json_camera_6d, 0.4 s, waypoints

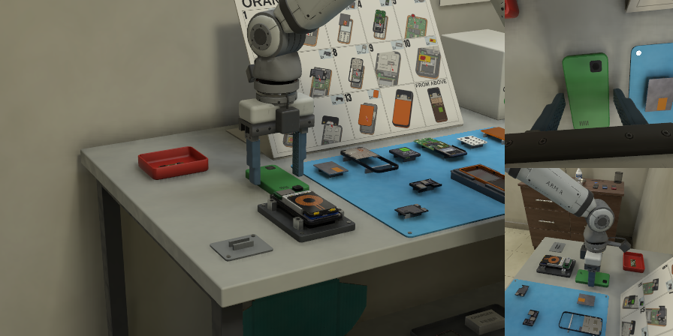R 39 6 1342, 1 94 34, 89 -17 43, 68. Camera 490, -1 -94 -34
{"arm": {"position": [0.039, 0.006, 1.342], "rotation": [-0.463, -0.296, 0.835, 0.886, -0.167, 0.432], "gripper": 0.068}}

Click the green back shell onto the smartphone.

{"arm": {"position": [0.039, 0.012, 1.345], "rotation": [-0.463, -0.298, 0.835, 0.887, -0.166, 0.432], "gripper": 0.068}}
